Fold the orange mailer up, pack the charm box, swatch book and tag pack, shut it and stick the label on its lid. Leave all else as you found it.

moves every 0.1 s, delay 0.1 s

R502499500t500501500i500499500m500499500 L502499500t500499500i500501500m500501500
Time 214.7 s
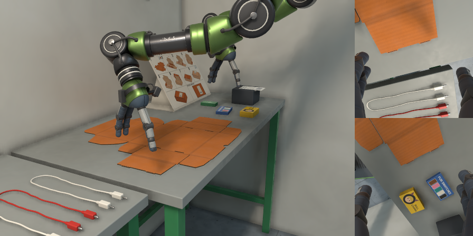C516 R547558578500600500437500578126t500425646i512574647m488574647e610476554 L472573454500600500563500422126t500575645i512426647m488426647e545497457

R501499500502503502500t500509500i500491500m500491500 L508492506502502504500t500491500i500509500m500509500
R501497501504507505500t500512500i500488500m500488500 L519481514506506510500t500488500i500512500m500512500
R502495500507511508500t500511500i500489500m500489500 L530471522509509516500t500489500i500511500m500511500
R504492501509514510500t500510499i500490499m500490499 L541463529512510519500t500489500i500511500m500511500
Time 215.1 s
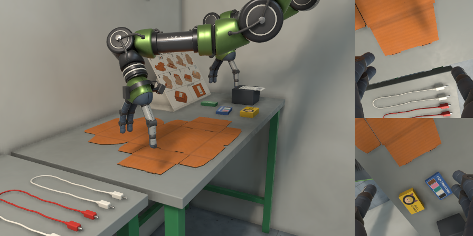C516 R547558579497600503441496580112t500435646i512564647m488564647e612478553 L475570457494600504560507420113t500566646i512436647m488436647e550499457

R505491500510518512500t500511500i500489500m500489500 L550458536514510519500t500489500i500511500m500511500
R503489502509521509500t500511500i500489500m500489500 L557460544516509517500t500489500i500511500m500511500
R500486503506524502500t500512500i500488500m500488500 L561466550517507513500t500489500i500511500m500511500
R498484505503526496500t500503500i500498500m500498500 L560474557518505510500t500489500i500511500m500511500
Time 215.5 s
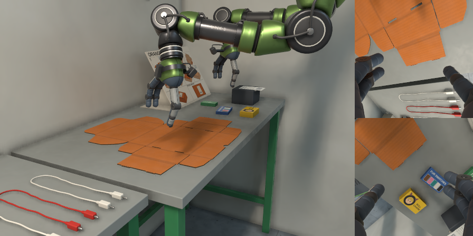C516 R548554579488598515460481590087t500447646i512551647m488551647e623489547 L491557469475594521547531417088t500553646i512448647m488448647e577506454

R497483506502527495500t500514500i500490500m500490500 L554478564519504507500t500489500i500511500m500511500
R497484506502528498500t500501500i500499500m500499500 L549481569518504504500t500489500i500511500m500511500
R499484506502529501500t500512499i500490500m500490500 L548481570517504502500t500497500i500502500m500502500
R500485505502529503500t500498500i500500499m500500499 L552482569516504500500t500487498i500510499m500510499
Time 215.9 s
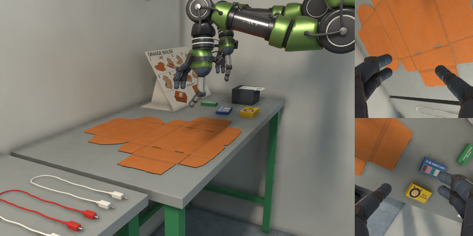C516 R546549581498598520489480597071t500456646i512544647m488544647e622488547 L508550491468586540540550423062t500540646i512461647m488461647e596506448

R500484505501529504500t500498500 L556483566514504498500t500499500i500501500m500501500
R500484505500528505500i500503500m500503500 L562484562511504497500t500487497i500511498m500511498
R500485505499528505500 L567485556509505497500t500501500i500501500m500501500
R500485506498528505500 L572485550508505499500
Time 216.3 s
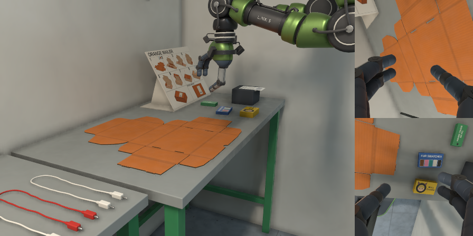C516 R546544583501598521523479595071t500455646i512544646m488544646e625490547 L526544513471580553538560430048t500532644i512467646m488467646e600505441

R499485506497528506500 L576485544510505502500
R500485506496528506500 L579485539512505505500
R500485505494528506500 L581484535514506507500
R500484506493528506500 L579484537516506508500
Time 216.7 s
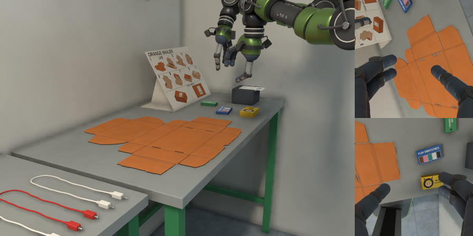C516 R546539585501599517554485583072t500455646i512544647m488544647e628492547 L551539528471573562532569434052t500535645i512466646m488466646e598503430

R499485507491527507500 L575483544516506507500
R499488505492522506500 L560487540513505506500
R500493503 L538491528509504503500
R501496502498506502500
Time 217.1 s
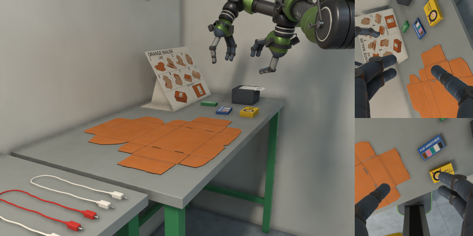C516 R545535587498600508576496565072t500455646i512544647m488544647e631493548 L573533541470559575522581445052t500535645i512466646m488466646e586502424

L507498504502501500500
hold
R501499498
hold
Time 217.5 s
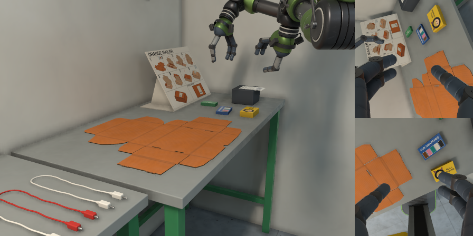C516 R545534587497600507578498562072t500455646i512544647m488544647e632493548 L576533543470557576521582447052t500535645i512466646m488466646e584502425

hold
hold
R502499499
R502499499
hold
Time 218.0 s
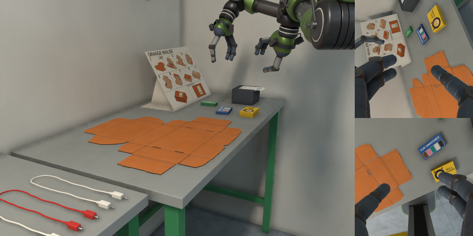C516 R545534587497600507578498563072t500455646i512544647m488544647e632493548 L576533544471557577521582447052t500535645i512466646m488466646e584502426

hold
hold
B500502504
B500507516
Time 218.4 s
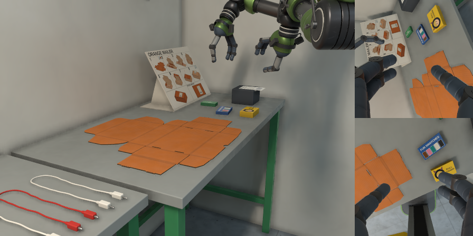C516 R545534587497600507578498563072t500455646i512544647m488544647e632494548 L576533543470557576521582447052t500535645i512466646m488466646e584502425

B500515532
B500522548
B500527559
B500530565
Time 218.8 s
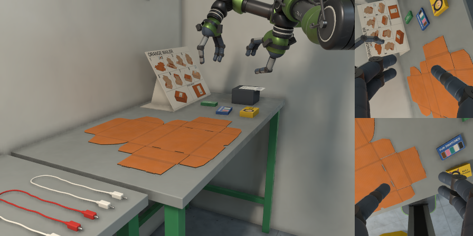C516 R528534572496600506570498571072t500455646i512544647m488544647e621494543 L564533532462557572526582449052t500535645i512466646m488466646e584502417

B500530566
B499528563
B499524555
B500519542
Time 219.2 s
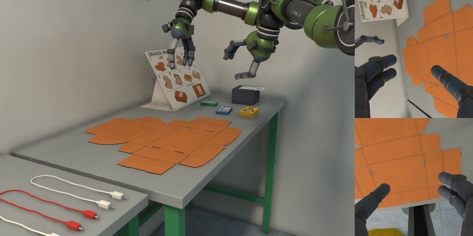C516 R500535538496600506555497583072t500455646i512544647m488544647e597494529 L543533505449557564536582456052t500535645i512466646m488466646e586502398

B500512526
B500504510
hold
hold
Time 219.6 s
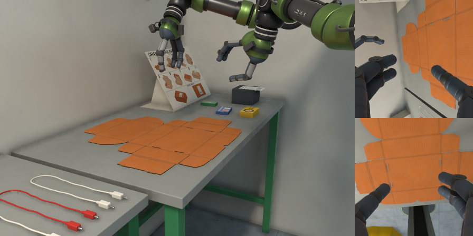C516 R493534525495600506549497587072t500455646i512544647m488544647e588494521 L538533496445557561539582458052t500535645i512466646m488466646e588502390

hold
hold
hold
hold
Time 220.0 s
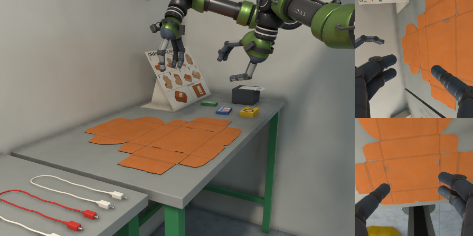C516 R493534527495600505550498587072t500455646i512544647m488544647e588494522 L538533497445557560539582458052t500535645i512466646m488466646e589502390

hold
hold
hold
hold
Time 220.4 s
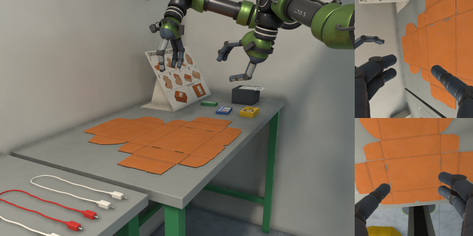C516 R493534526495600506550498587072t500455646i512544647m488544647e588494521 L538533497445557560539582458052t500535645i512466646m488466646e589502390

R501504500e499505500 L501504500e500505501
R501512499e499513500 L501512499e500513501
R501522499e500521500 L501522499e500521500
R501529499e500525500 L501530499e500525500
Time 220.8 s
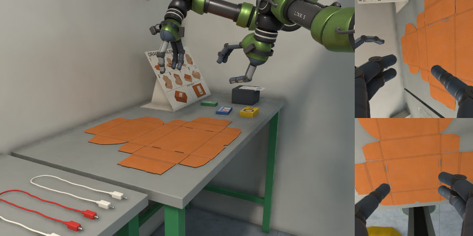C516 R493537526495600506550498587072t500455646i512544647m488544647e588495521 L538535497445557560539582458052t500535645i512466646m488466646e589504390

R501532500e500527500 L501532500e500526500
R501529500e500527500 L501529500e500527500
R501528500e500527500 L501528500e500527500
R501525500e500527500 L502526500e500527501
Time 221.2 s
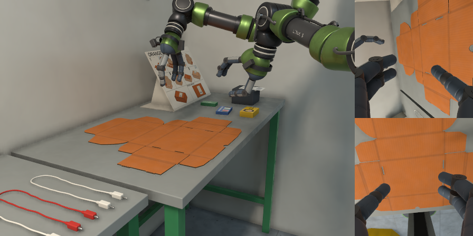C516 R493547526495600506550498587072t500455646i512544647m488544647e589504521 L538546497445557560539582458052t500535645i512466646m488466646e589512390

R501526500e499527500 L501526500e500527501
R501522500e499526500 L501523500e500527501
R501516500e498523500 L501516500e500525502
hold
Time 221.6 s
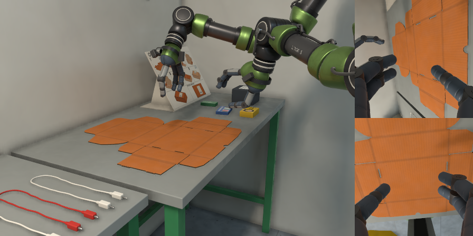C516 R493556526495600506550498587072t500455646i512544647m488544647e589513521 L538554497445557560539582458052t500535645i512466646m488466646e589521390

hold
hold
hold
R501522499 L501511499
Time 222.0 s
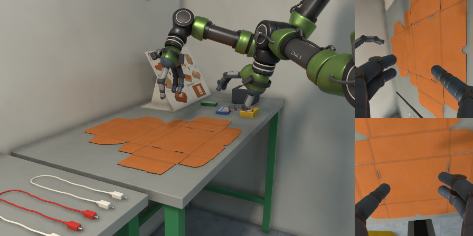C516 R493557526495600506550498587072t500455646i512544647m488544647e588516521 L538555497445557560539582458052t500535645i512466646m488466646e589525390

R500543498 L501522499
R500560497 L500531498
R500564497500499500500 L500532498
R500564497 L501533498
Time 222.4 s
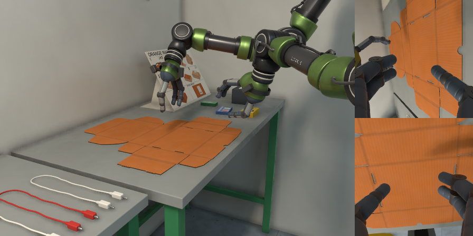C516 R493571526495600505549498587072t500455646i512544647m488544647e589517521 L538563497444557560539582458052t500535645i512466646m488466646e589525389

R500560497 L501533498
R501547498 L501533498
R501534499 L501533498
R502524499 L501533498
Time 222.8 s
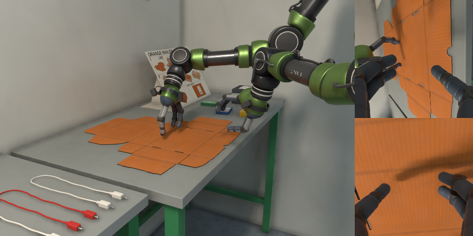C516 R493590525496600505549497587072t500455646i512544647m488544647e587516521 L538574496444557560539582458052t500535645i512466646m488466646e589525388

R501519499 L501531498
R502513500 L501522498
Rt500498500 L500512499
hold
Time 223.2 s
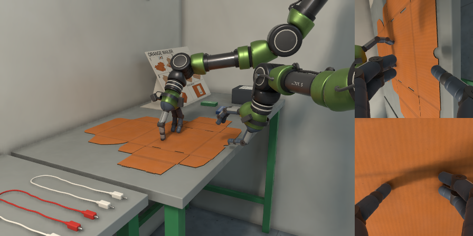C516 R492593525494600505549499587071t500456645i512544647m488545646e585515522 L538583495444557560538582458052t500535645i512466646m488466646e589525389

hold
Rt500497501m500499501
hold
hold
Rt500496501
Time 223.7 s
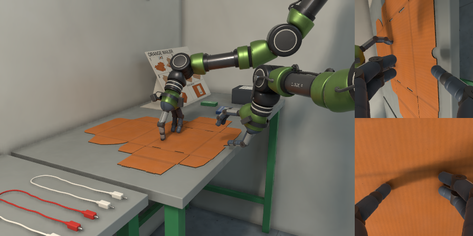C516 R492593525494600504549499587071t500456645i512544647m488545646e585514522 L538584495444557560539582458052t500535645i512466646m488466646e590525389

Rm500499502 L498500501
hold
hold
R502512500
Rt500496502
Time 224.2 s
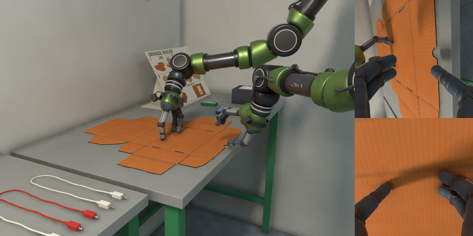C516 R492593525495600505549498587071t500456645i512544647m488544646e585514522 L538583496444557560539582458052t500535645i512466646m488466646e590525389

hold
Rt500495502
R503514501t500494501 L498505501
R504515500m500499501 L497514501
R505517500t500494500 L494517503
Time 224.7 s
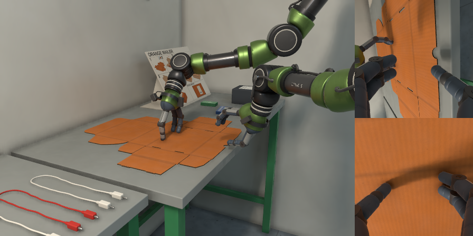C516 R492593525494600504549499587071t500456646i512544647m488544647e585514522 L538584496444557560539582458052t500535645i512466646m488466646e590525389

R506519499t500494500 L492513504
R507520499 L490506506
Rt500494500 L488502506
L489501505
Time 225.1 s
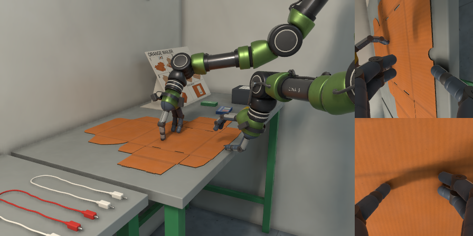C516 R493593525494600505549499587072t500455646i512544647m488544646e585515522 L536588497444557561538582458052t500535645i512466646m488466646e589525391

L491501504t500501501
Rm500501502 L493500503502499503500
Rm500502502 L494496502505499506500
L494492501508500509500t500499501
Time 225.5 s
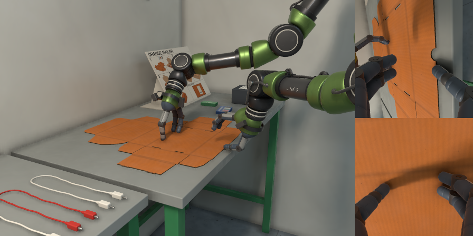C516 R493593525493600505549499587072t500454645i512544647m488543646e585515522 L535587497445558560540582458054t500537645i512466646m488466646e590526393

L494488501509500509500
Rm500503502 L493484502508501509500t500495500
Rt500496501 L492480503507500508500t500491500
L495484502503500504500t500489500
